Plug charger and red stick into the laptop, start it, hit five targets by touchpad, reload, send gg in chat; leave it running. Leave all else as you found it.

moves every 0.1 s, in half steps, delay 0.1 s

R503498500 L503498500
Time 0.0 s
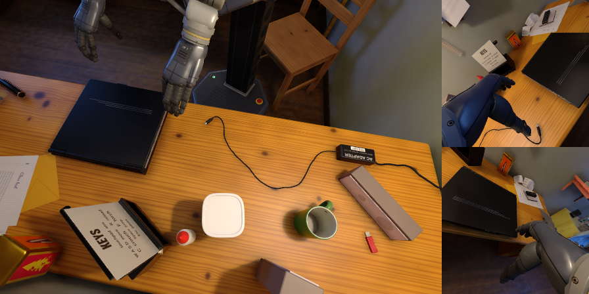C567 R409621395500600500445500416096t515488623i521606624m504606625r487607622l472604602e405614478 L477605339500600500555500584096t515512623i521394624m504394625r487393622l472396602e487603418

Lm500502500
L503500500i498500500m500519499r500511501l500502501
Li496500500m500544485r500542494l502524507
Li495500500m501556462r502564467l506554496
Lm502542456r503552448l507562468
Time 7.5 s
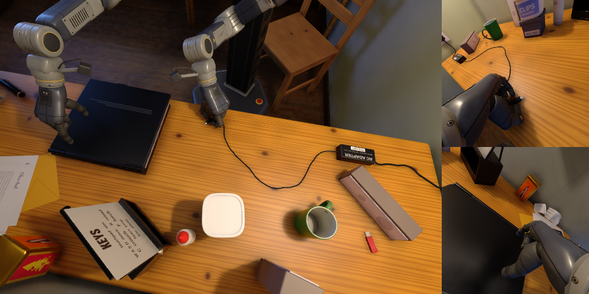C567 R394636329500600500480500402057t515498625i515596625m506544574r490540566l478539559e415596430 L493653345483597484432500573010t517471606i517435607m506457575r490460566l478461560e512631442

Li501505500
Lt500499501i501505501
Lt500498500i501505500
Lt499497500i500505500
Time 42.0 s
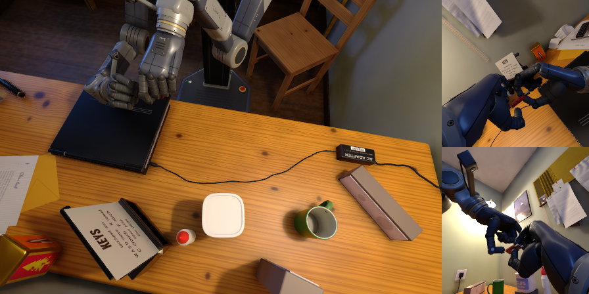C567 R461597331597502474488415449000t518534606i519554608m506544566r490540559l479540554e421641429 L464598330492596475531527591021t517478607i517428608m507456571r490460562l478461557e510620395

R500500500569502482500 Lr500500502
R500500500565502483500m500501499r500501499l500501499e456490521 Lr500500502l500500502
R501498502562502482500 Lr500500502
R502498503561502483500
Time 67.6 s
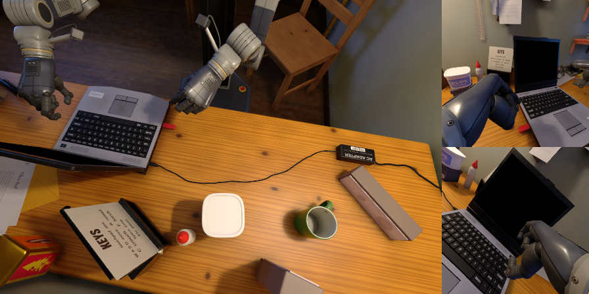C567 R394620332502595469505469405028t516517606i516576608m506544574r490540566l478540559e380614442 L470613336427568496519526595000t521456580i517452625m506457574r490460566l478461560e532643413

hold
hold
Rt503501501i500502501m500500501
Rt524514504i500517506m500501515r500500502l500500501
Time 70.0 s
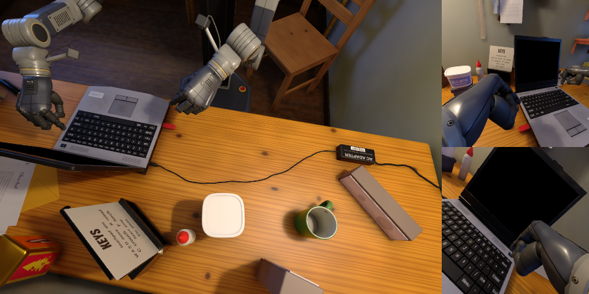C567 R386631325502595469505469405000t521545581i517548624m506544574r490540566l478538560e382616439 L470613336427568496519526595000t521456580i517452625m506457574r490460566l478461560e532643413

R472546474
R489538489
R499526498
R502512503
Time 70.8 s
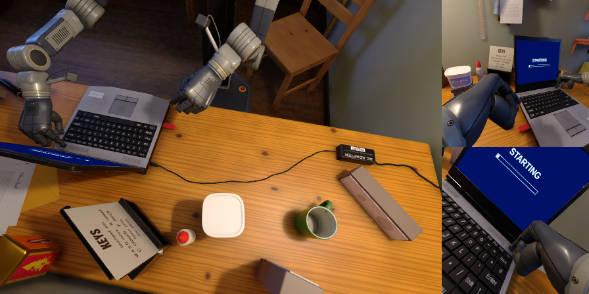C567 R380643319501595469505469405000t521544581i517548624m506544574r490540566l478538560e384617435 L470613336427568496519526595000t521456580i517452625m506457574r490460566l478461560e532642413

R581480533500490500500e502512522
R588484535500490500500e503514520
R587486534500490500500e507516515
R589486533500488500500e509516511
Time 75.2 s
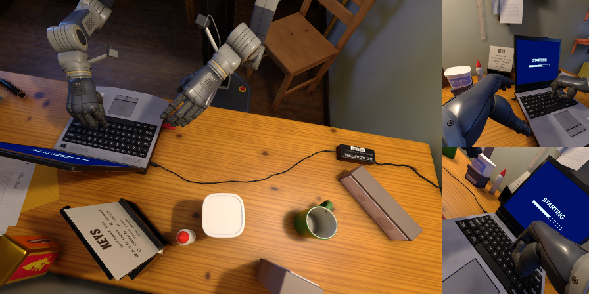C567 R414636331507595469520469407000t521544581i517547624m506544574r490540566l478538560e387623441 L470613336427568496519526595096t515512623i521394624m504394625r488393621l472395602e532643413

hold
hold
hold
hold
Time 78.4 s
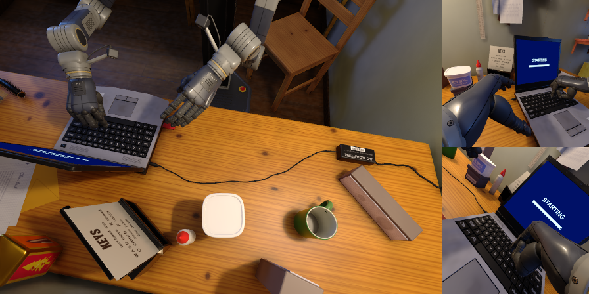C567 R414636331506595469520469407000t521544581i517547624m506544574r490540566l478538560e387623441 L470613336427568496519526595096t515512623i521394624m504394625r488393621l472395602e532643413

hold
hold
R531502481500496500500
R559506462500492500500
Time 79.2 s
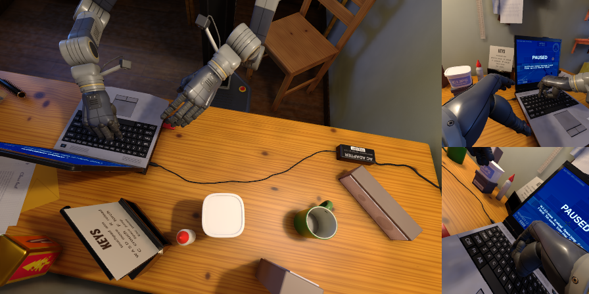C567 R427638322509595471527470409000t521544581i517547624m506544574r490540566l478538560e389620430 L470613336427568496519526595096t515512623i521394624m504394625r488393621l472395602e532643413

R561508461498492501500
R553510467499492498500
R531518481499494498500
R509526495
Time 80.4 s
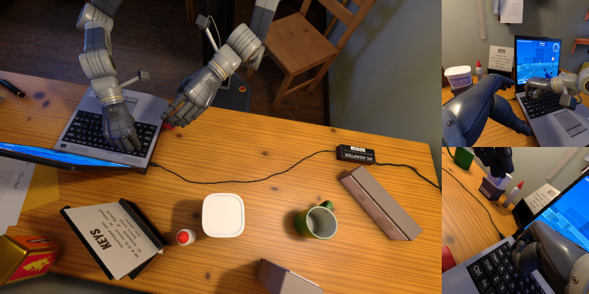C567 R438640317509595470529469409000t521544581i517547624m506544574r490540566l478538560e393621424 L470613336427568496519526595096t515512623i521394624m504394625r488393621l472395602e532642413

R451496594500516500500
R451500594501514502500
R452506595501514502500e513534596
R454510594503516500500
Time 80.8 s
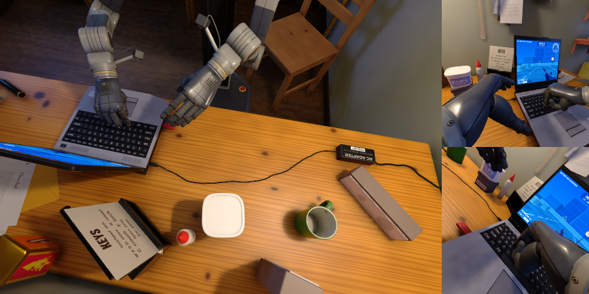C567 R427639337506595469518468407000t521544581i517547624m506544574r490540566l478538560e393630444 L470613336427568496519526595096t515512623i521394624m504394625r488393621l472395602e532643413

R463508577503516500500
R475506552501514502500
R488504527
R497500510
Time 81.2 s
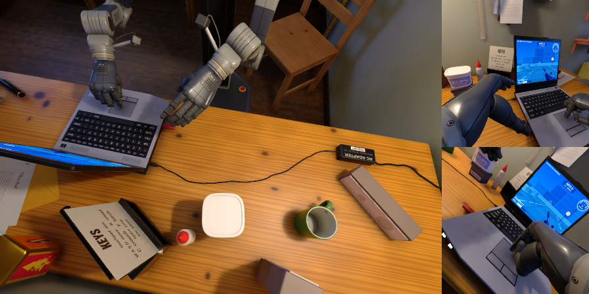C567 R419641353502595469506468405000t521544581i517547624m506544574r490540566l478538560e400637461 L470613336427568496519526595096t515512623i521394624m504394625r488393621l472395602e532642413

R501500502502500499500
hold
hold
R507498502
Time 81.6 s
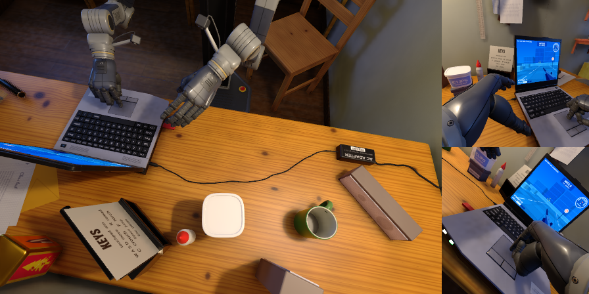C567 R418641354502595469506469405000t521544581i517547624m506544574r490540566l478538560e401637462 L470613336427568496519526595096t515512623i521394624m504394625r488393621l472395602e532642413

R513500500
R510508500
R501516502
R481512502
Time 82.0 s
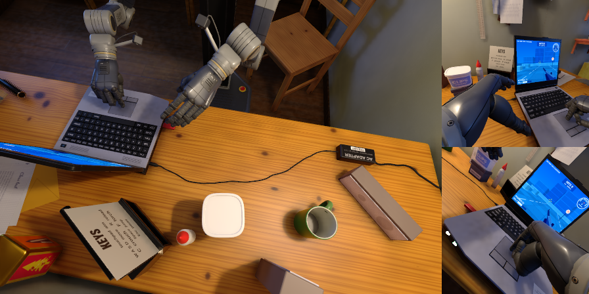C567 R420642354502595469506469405000t521544581i517547624m506544574r490540566l478538560e402638462 L470613336427568496519526595096t515512623i521394624m504394625r488393621l472395602e532642413

R464502503
R453502501
R456500501e477484510
R473492501
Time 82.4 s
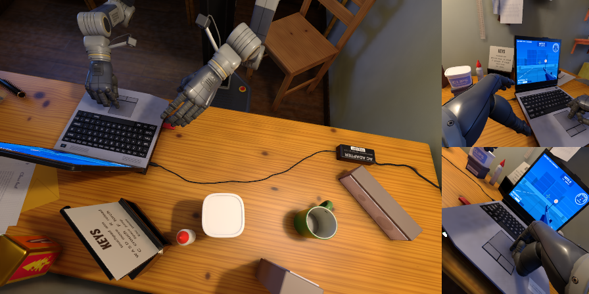C567 R414644354502595469506469405000t521544581i517547624m506544574r490540566l478538560e400637464 L470613336427568496519526595096t515512623i521394624m504394625r488393621l472395602e532642413

R491484502
R501486502
hold
hold
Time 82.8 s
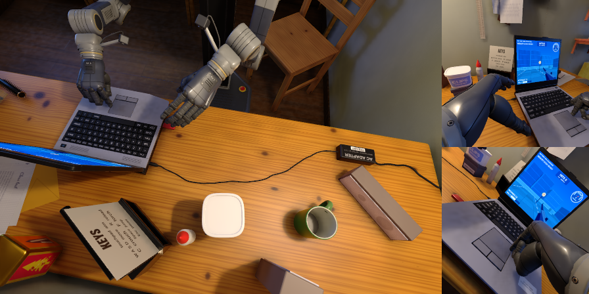C567 R410642354502595469506469405000t521544581i517547624m506544574r490540566l478538560e397634464 L470613336427568496519526595096t515512623i521394624m504394625r488393621l472395602e532642413

hold
R501510502
R501518502
R501502502
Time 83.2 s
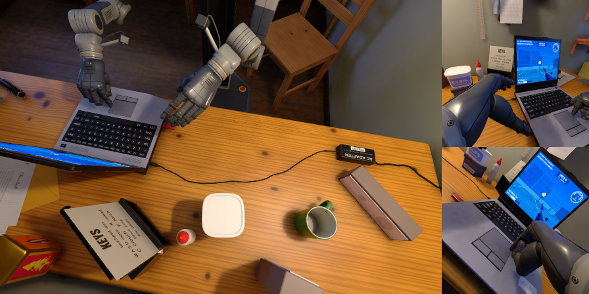C567 R410643354502595469506469405000t521544581i517547624m506544574r490540566l478538560e398635464 L470613336427568496519526595096t515512623i521394624m504394625r488393621l472395602e532642413

R502482503
R503482500
hold
hold
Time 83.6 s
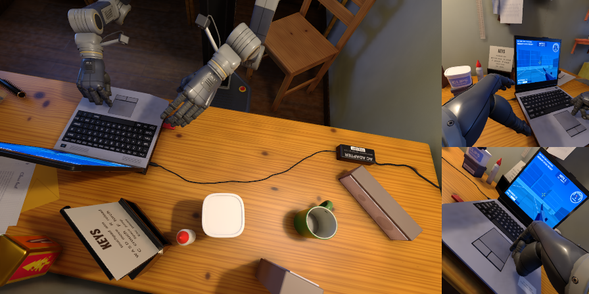C567 R410641354502595469506469405000t521544581i517547624m506544574r490540566l478538560e397634464 L470613336427568496519526595096t515512623i521394624m504394625r488393621l472395602e532642413

hold
R501510502
R506518501
R529512498
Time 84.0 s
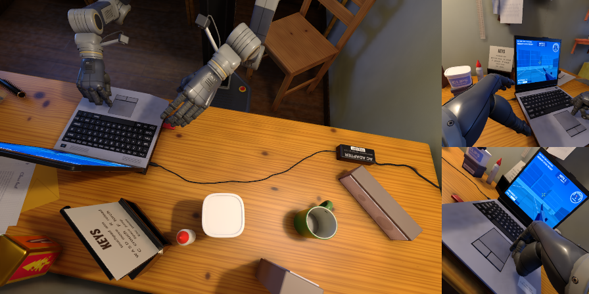C567 R410642354502595469506469405000t521544581i517547624m506544574r490540566l478538560e398635464 L470613336427568496519526595096t515512623i521394624m504394625r488393621l472395602e532642413

R554502491
R567502489
R564500488e509508473
R541492494
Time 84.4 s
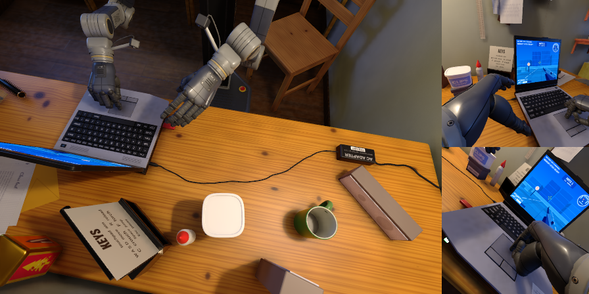C567 R417644352502595469505469405000t521544581i517547624m506544574r490540566l478538560e402638461 L470613336427568496519526595096t515512623i521394624m504394625r488393621l472395602e532642413

R514484499
R501486502
hold
hold
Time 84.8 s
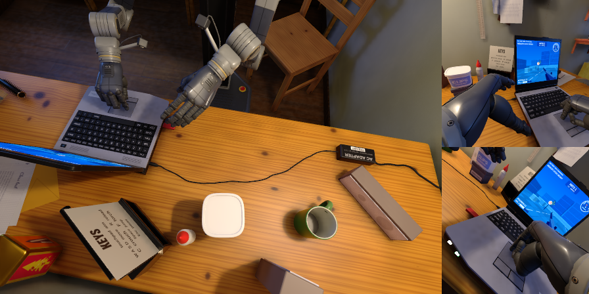C567 R424642351502595469505469405000t521544581i517547624m506544574r490540566l478538560e401637458 L470613336427568496519526595096t515512623i521394624m504394625r488393621l472395602e532642413

hold
R501508502
R501516502
R507510502
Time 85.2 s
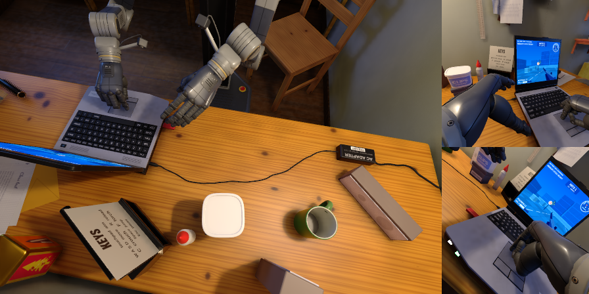C567 R424642351502595469506469405000t521544581i517547624m506544574r490540566l478538560e401637458 L470613336427568496519526595096t515512623i521394624m504394625r488393621l472395602e532642413

R509500505
R509492505
R504486502
R501498502
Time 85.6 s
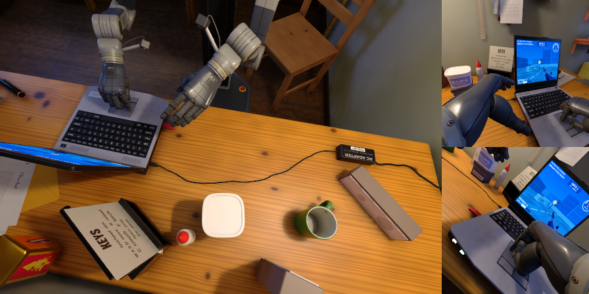C567 R425643352502595469506469405000t521544581i517547624m506544574r490540566l478538560e403638459 L470613336427568496519526595096t515512623i521394624m504394625r488393621l472395602e532642413

R501512502
R501500502
R501482502
R501484502
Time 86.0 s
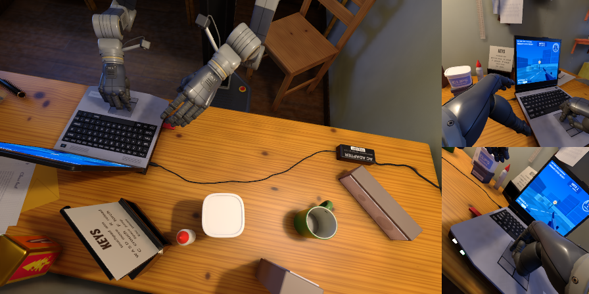C567 R425643352502595469506469405000t521544581i517547624m506544574r490540566l478538560e403638459 L470613336427568496519526595096t515512623i521394624m504394625r488393621l472395602e532642413

hold
hold
R506498501
R510502500
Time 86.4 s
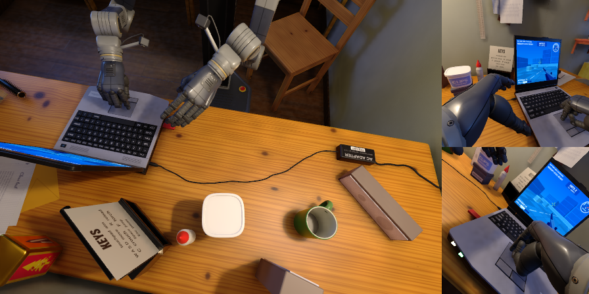C567 R425641352502595469506469405000t521544581i517547624m506544574r490540566l478538560e402638458 L470613336427568496519526595096t515512623i521394624m504394625r488393621l472395602e532642413

R508510501
R498516501
R471510508
R441502512e482488529
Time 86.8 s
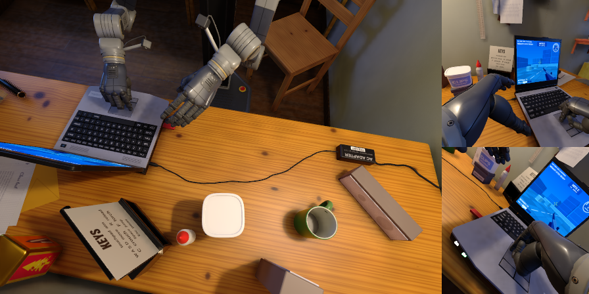C567 R426643351502595469506469405000t521544581i517547624m506544574r490540566l478538560e403639458 L470613336427568496519526595096t515512623i521394624m504394625r488393621l472395602e532642413

R425502518e474482532
R429500517e476482528
R457492510
R487484503
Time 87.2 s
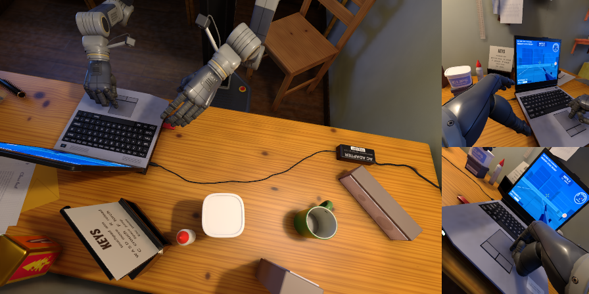C567 R412644355502595469506469405000t521544581i517547624m506544574r490540566l478538560e399636465 L470613336427568496519526595096t515512623i521394624m504394625r488393621l472395602e532643413

R500486500
hold
hold
hold
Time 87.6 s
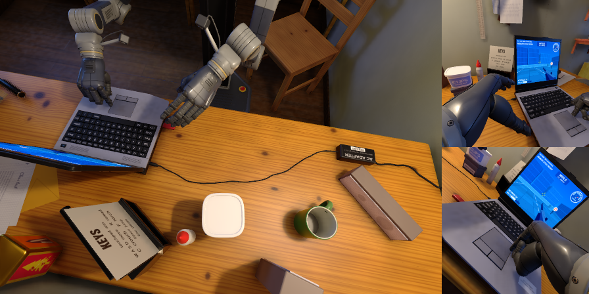C567 R410642355502595469506469405000t521544581i517547624m506544574r490540566l478538560e397634465 L470613336427568496519526595096t515512623i521394624m504394625r488393621l472395602e532642413

R536498495
R567500489
R552508492
R517514499
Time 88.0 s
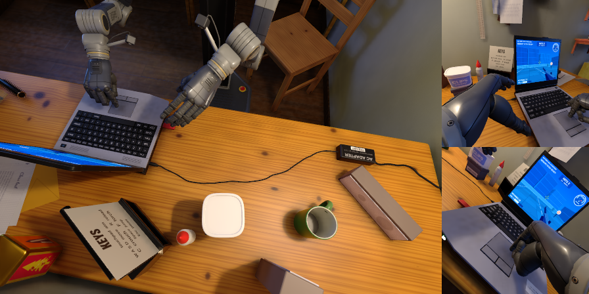C567 R417642353502595469506469405000t521544581i517547624m506544574r490540566l478538560e399636462 L470613336427568496519526595096t515512623i521394624m504394625r488393621l472395602e532642413

R485510507
R467502513
R459502516e487488523
R463500514
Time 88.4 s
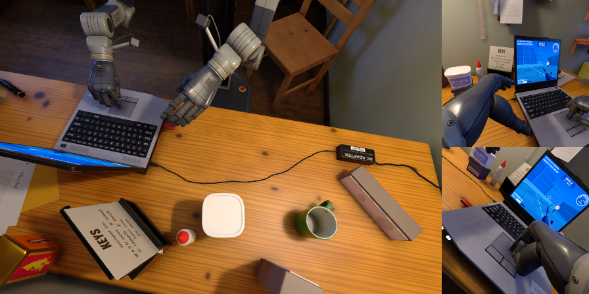C567 R417644354502595469506469405000t521544581i517547624m506544574r490540566l478538560e401637464 L470613336427568496519526595096t515512623i521394624m504394625r488393621l472395602e532642413

R476492508
R492486503
R501498502
R504512502
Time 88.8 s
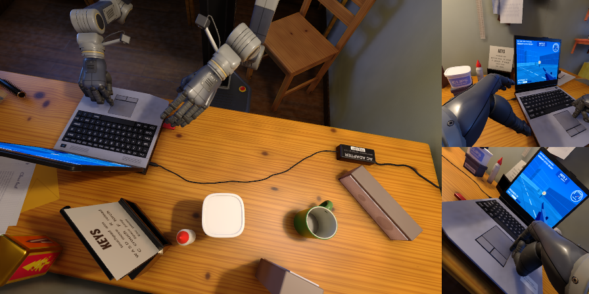C567 R410642356502595469506469405000t521544581i517547624m506544574r490540566l478538560e398635466 L470613336427568496519526595096t515512623i521394624m504394625r488393621l472395602e532642413

R501500502
R501482502
R503484500
hold
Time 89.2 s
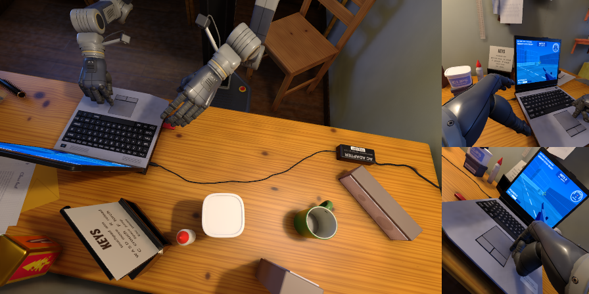C567 R410642356502595469506469405000t521544581i517547624m506544574r490540566l478538560e398635466 L470613336427568496519526595096t515512623i521394624m504394625r488393621l472395602e532642413

hold
R501508502
R506516501
R529512495
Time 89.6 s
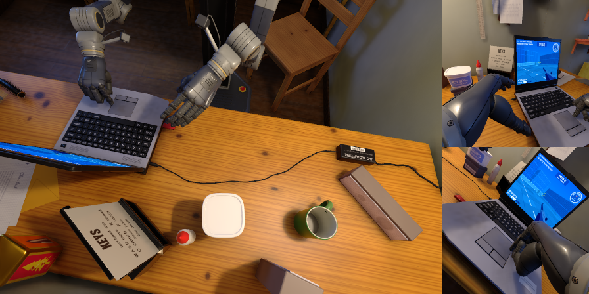C567 R410642356502595469506469405000t521544581i517547624m506544574r490540566l478538560e398635466 L470613336427568496519526595096t515512623i521394624m504394625r488393621l472395602e532642413

R555504490
R570502489
R567500489e512512470
R542492493e500502477
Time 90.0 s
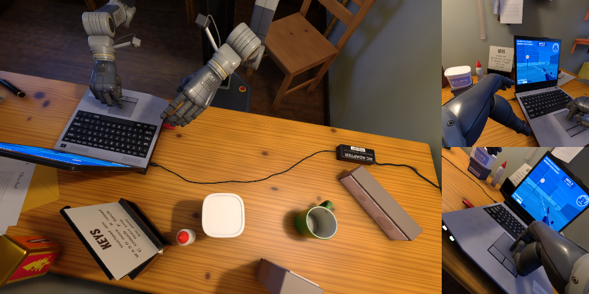C567 R418644354502595469505469405000t521544581i517547624m506544574r490540566l478538560e403638463 L470613336427568496519526595096t515512623i521394624m504394625r488393621l472395602e532642413

R517484499e493496485
R504486502
hold
hold
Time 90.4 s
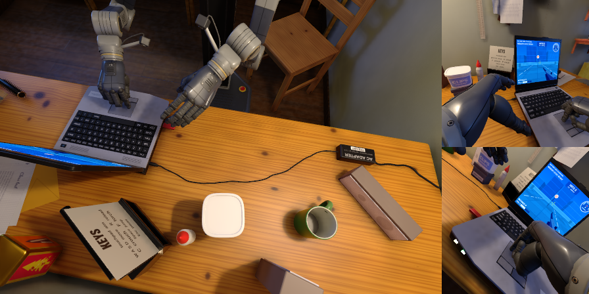C567 R425642353502595469506469405000t521544581i517547624m506544574r490540566l478538560e402638459 L470613336427568496519526595096t515512623i521394624m504394625r488393621l472395602e532642413

hold
hold
hold
R498498501
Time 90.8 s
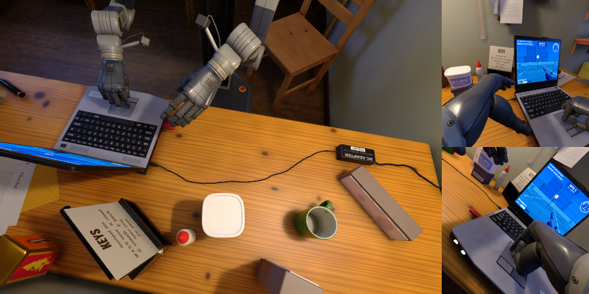C567 R425642353502595469506469405000t521544581i517547624m506544574r490540566l478538560e402638459 L470613336427568496519526595096t515512623i521394624m504394625r488393621l472395602e532642413

hold
hold
hold
R501508502
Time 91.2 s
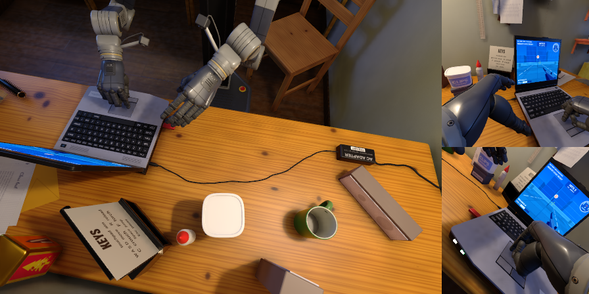C567 R425642353502595469506469405000t521544581i517547624m506544574r490540566l478538560e402638459 L470613336427568496519526595096t515512623i521394624m504394625r488393621l472395602e532642413

R502516499
R506512488
R507502477
R507492482
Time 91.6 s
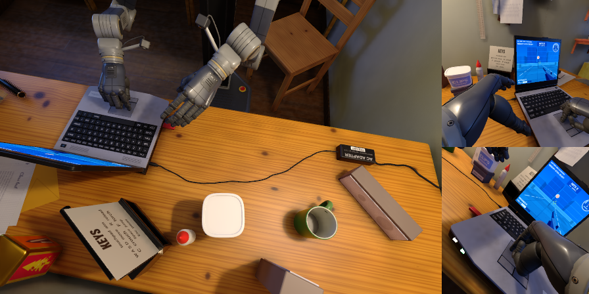C567 R425644352502595469506469405000t521544581i517547624m506544574r490540566l478538560e403638459 L470613336427568496519526595096t515512623i521394624m504394625r488393621l472395602e532642413

R502486493
R501498502
R502512503
R501500502
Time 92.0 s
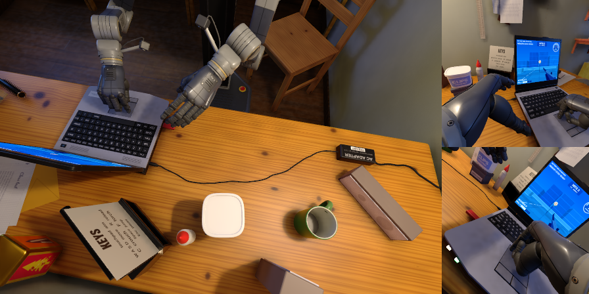C567 R426643349502595469506469405000t521544581i517547624m506544574r490540566l478538560e401637456 L470613336427568496519526595096t515512623i521394624m504394625r488393621l472395602e532642413

R501484502
R500484500
R501492502
hold
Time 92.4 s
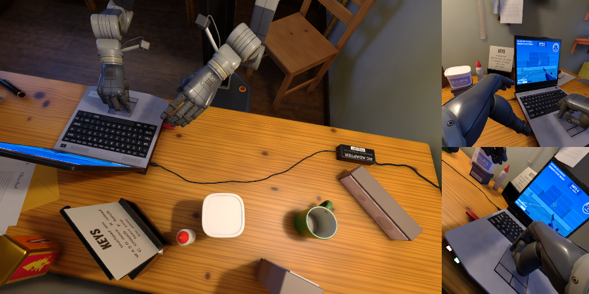C567 R425641349502595469506469405000t521544581i517547624m506544574r490540566l478538560e401637455 L470613336427568496519526595096t515512623i521394624m504394625r488393621l472395602e532642413

hold
R466500509
R433500514e479486532
R424498516e476482534
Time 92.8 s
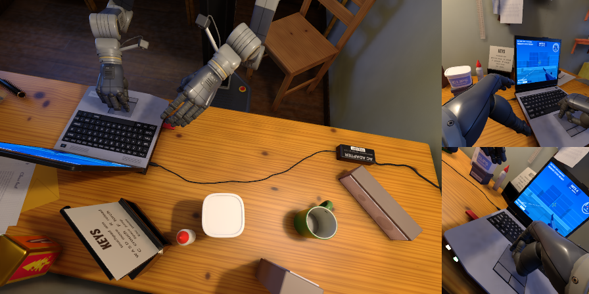C567 R425641349502595469506469405000t521544581i517547624m506544574r490540566l478538560e400637457 L470613336427568496519526595096t515512623i521394624m504394625r488393621l472395602e532642413

R435500515e484486528
R463508508e496496518
R495516504e506506508
R535512496
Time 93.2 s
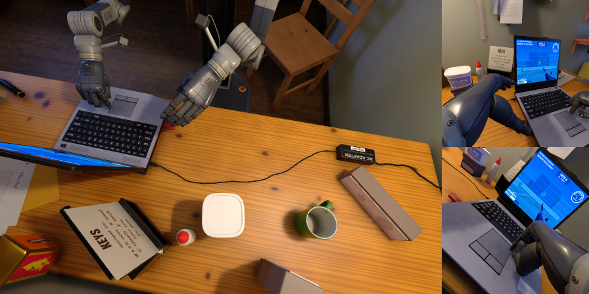C567 R409642352502595469506469405000t521544581i517547624m506544574r490540566l478538560e397634463 L470613336427568496519526595096t515512623i521394624m504394625r488393621l472395602e532642413

R563502489
R576502487
R573500486
R548492493
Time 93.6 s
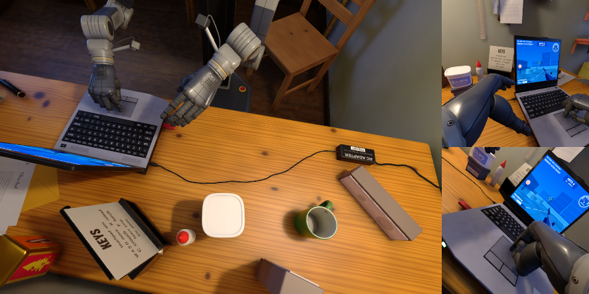C567 R420644350502595469506469405000t521544581i517547624m506544574r490540566l478538560e401637459 L470613336427568496519526595096t515512623i521394624m504394625r488393621l472395602e532642413

R519484498
R503486500
hold
hold
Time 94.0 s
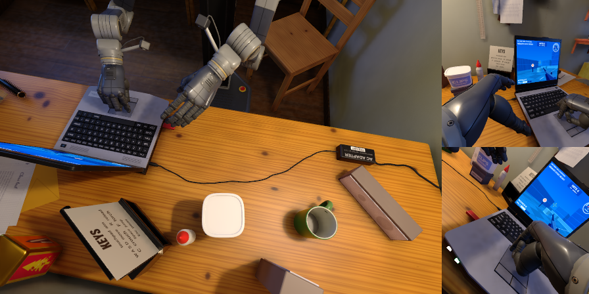C567 R426642349502595469506469405000t521544581i517547624m506544574r490540566l478538560e401638455 L470613336427568496519526595096t515512623i521394624m504394625r488393621l472395602e532643413

hold
R482498506
R465500510e489492519
R475508507e493496518
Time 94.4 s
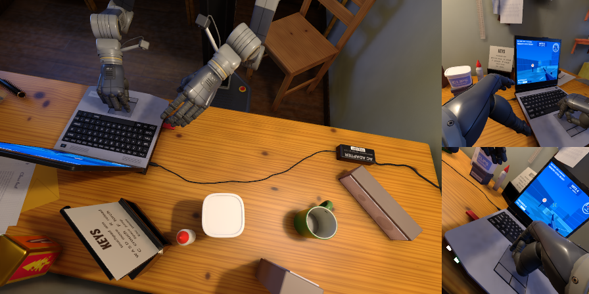C567 R424642349502595469506469405000t521544581i517547624m506544574r490540566l478538560e401637456 L470613336427568496519526595096t515512623i521394624m504394625r488393621l472395602e532642413

R497516502
R521512504
R538500506
R532492506
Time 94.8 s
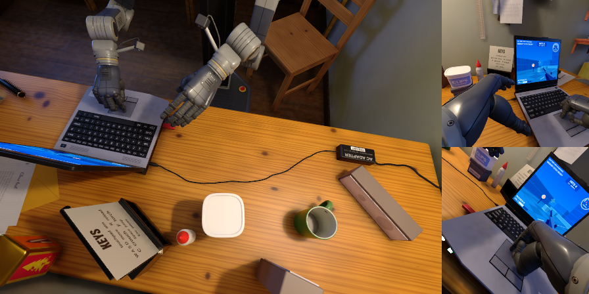C567 R422644350502595469505469405000t521544581i517547624m506544574r490540566l478538560e402638458 L470613336427568496519526595096t515512623i521394624m504394625r488393621l472395602e532642413

R514486502
R501498502
R501514502
R501502502
